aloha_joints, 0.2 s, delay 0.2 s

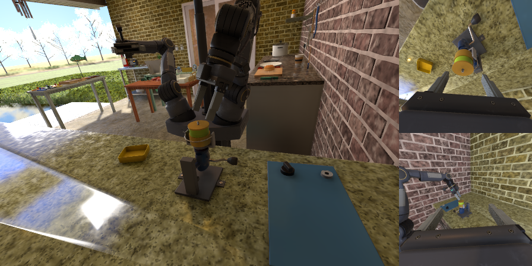R joints -6 -40 -20 118 49 67 96, 283 -216 391, 62 78 -9, 79 -62 4, 110. L joints -25 19 -33 80 12 65 127, 543 223 218, 33 -31 -89, 67 74 -1, 78. Torso joints 575. Base. Camera 968 417 385, -80 -40 -45, -40 91 -11
[-0.433, 0.334, -0.569, 1.395, 0.214, 1.127, 2.211, 0.71, -0.110, -0.700, -0.349, 2.057, 0.862, 1.166, 1.671, 1.00, 0.575, 0.000, 0.000, 0.000]

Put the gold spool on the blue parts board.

[-0.406, 0.349, -0.536, 1.517, 0.279, 0.960, 2.130, 0.71, -0.110, -0.700, -0.350, 2.057, 0.862, 1.166, 1.671, 1.00, 0.575, 0.000, 0.000, -0.001]
